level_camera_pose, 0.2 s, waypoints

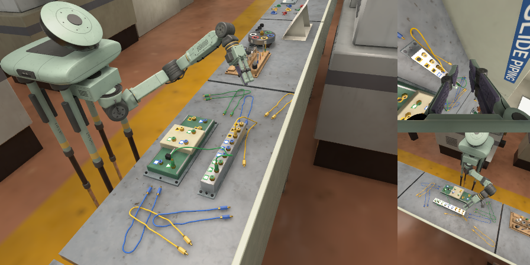R 155 590 1068, 31 69 -66, 39 -72 -57, 24. Base. Camera 893, -6 63 77, 100 9 0
R539647517531569434539428443024 B500500500

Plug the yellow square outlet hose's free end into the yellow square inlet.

R536647504527572436552433446024
